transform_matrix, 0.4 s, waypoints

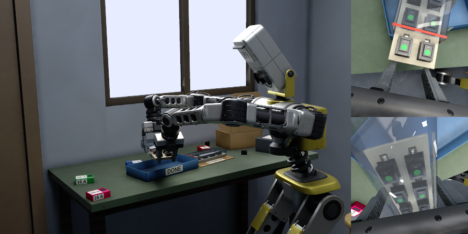R 479 -283 128, 0 26 -97, -100 0 0, 89. L 480 -133 119, 0 -47 -88, -100 0 0, 50. Base. Camera 910 1453 557, -28 -95 -16, -96 29 -3
right matrix: 0.001 -1.000 -0.004 0.479 -0.967 -0.002 0.256 -0.283 -0.256 0.004 -0.967 0.128; gripper: 0.089
left matrix: 0.006 -1.000 0.000 0.480 -0.882 -0.005 -0.471 -0.133 0.471 0.003 -0.882 0.119; gripper: 0.050
base: 0.000 0.000 0.000

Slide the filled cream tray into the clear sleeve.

right matrix: 0.001 -1.000 -0.004 0.479 -0.966 -0.002 0.257 -0.283 -0.257 0.003 -0.966 0.129; gripper: 0.087
left matrix: 0.009 -1.000 0.006 0.479 -0.876 -0.011 -0.481 -0.169 0.481 -0.001 -0.876 0.124
